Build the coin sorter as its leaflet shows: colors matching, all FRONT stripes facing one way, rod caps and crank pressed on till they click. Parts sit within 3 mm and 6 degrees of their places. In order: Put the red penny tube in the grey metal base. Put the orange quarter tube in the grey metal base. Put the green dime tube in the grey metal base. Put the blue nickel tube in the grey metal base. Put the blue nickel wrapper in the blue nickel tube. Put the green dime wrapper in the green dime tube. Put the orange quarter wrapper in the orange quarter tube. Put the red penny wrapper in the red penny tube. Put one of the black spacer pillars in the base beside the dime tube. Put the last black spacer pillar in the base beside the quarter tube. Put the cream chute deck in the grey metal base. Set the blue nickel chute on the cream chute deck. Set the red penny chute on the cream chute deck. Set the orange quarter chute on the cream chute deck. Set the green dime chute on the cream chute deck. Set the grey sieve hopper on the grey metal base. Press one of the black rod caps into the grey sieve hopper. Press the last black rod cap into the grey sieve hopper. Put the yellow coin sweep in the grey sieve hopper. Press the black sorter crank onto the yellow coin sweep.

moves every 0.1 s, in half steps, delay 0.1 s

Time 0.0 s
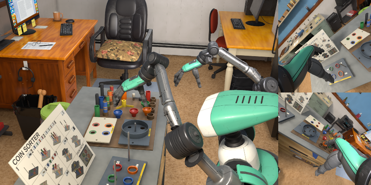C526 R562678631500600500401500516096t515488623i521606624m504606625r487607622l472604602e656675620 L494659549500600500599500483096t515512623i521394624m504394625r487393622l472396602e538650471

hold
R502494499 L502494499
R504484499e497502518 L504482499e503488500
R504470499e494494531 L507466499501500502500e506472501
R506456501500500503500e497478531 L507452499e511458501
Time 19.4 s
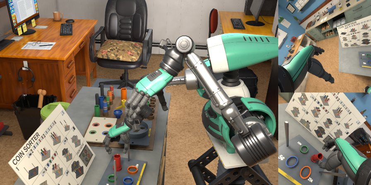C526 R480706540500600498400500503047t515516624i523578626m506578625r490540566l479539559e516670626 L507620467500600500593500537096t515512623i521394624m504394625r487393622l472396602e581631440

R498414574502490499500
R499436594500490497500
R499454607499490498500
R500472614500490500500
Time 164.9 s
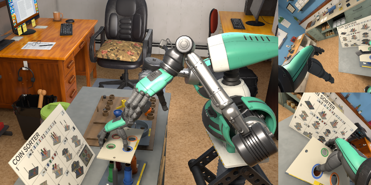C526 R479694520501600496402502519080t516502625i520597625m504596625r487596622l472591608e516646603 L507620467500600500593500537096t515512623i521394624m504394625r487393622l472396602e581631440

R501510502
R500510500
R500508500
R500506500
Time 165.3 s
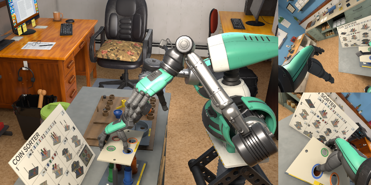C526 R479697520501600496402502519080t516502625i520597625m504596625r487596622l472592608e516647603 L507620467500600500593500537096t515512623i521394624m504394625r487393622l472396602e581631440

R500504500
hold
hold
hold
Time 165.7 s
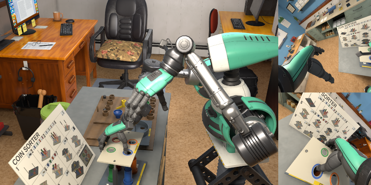C526 R479698520501600496402502519080t516502625i520597625m504596625r487596622l471592608e516648603 L507620467500600500593500537096t515512623i521394624m504394625r487393622l472396602e581631440

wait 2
R501510502
R501522502
R501532502
R500534500e499510498
R503530500
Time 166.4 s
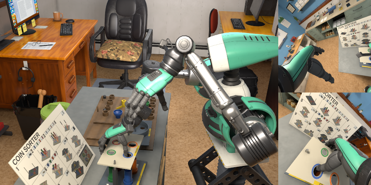C526 R479703520501600496402502519080t516502625i520597625m504596625r487596622l471592608e515650603 L507621467500600500593500537096t515512623i521394624m504394625r487393622l472396602e581631440

R502518499
hold
R501500502
R501500502
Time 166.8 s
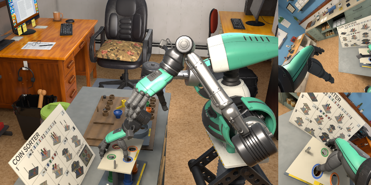C526 R479706520501600496402502519080t516502625i520597625m504596625r487596622l471592608e515651603 L507620467500600500593500537096t515512623i521394624m504394625r487393622l472396602e581631440

hold
R500502500500500500500t499528498i500488501m500491500r501494500l501498501
Rt500509500i500496500m500497500r500498500l500499500
Rt500499500i500501500m500501500r500501500l500501500
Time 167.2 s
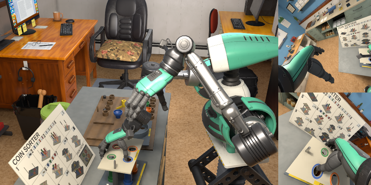C526 R479706520501600495402502519081t516501625i520597625m503597625r487596621l472590609e515651603 L507620467500600500593500537096t515512623i521394624m504394625r487393622l472396602e581631440

Rt500499500i500501500m500501500r500501500l499503499
Rt500499500i500502500m500502500r500502500l500503499
Rt500499500i500502500m500502500r500503500l500503499
Rt500494500i500504500m500505500r500505500l500506497
Rt499493500m500504500r500503500l500508496
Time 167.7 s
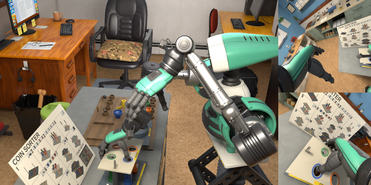C526 R479707520501600496402502519089t516497625i520601625m503600625r487600622l471596607e515651603 L507621467500600500593500537096t515512623i521394624m504394625r487393622l472396602e581631440

Ri500501501m501501500
Rl500505498
R500496500
R500486500
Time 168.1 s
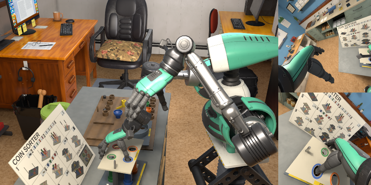C526 R479706520501600496402502519095t516492624i520602625m504602625r487602622l472601604e515651603 L507620467500600500593500537096t515512623i521394624m504394625r487393622l472396602e581631440

R500476500
R501470502
R501472502
R500482500
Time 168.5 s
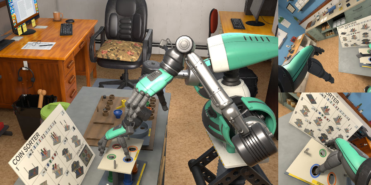C526 R479701520501600496402502519095t516492624i520602625m504602625r487602622l472601604e515649603 L507620467500600500593500537096t515512623i521394624m504394625r487393622l472396602e581631440

hold
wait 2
Ri501500500
Rt499499500i501501500m500501500r500492501l500498501
Rt499498499i502502499m501502500r501464494l502480506
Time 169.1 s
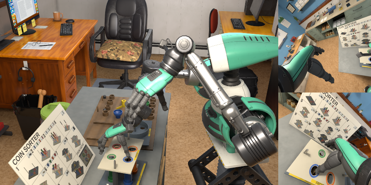C526 R479700520501600496402502519096t515492624i521602625m504602625r487600622l472601604e515649603 L507620467500600500593500537096t515512623i521394624m504394625r487393622l472396602e581631440

Rt500497499i502503499m502504500r502444472l506450496
Rt500497499i502503499m502504500r503451448l507441470
Rr502475456l504462453
Rl501487463
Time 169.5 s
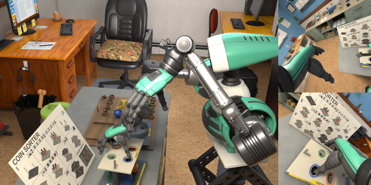C526 R479700520501600496402502519096t515488623i523604625m506606625r490540575l479538578e515649603 L507620467500600500593500537096t515512623i521394624m504394625r487393622l472396602e581631440

Rl500500482
Rr500500495l501501494
hold
R501496502t500508502i500497501m500497500
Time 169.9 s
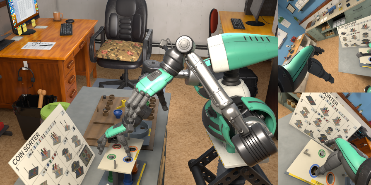C526 R479700520501600496402502519096t515488623i523604625m506606625r490540567l479539560e515649603 L507620467500600500593500537096t515512623i521394624m504394625r487393622l472396602e581631440

R501486502t500514502i500491501m500491500
R500472510t500516501i500489500m500488500
R498458533t500511500m500488500
R498454561500502500500t500508499m500488500e500472560
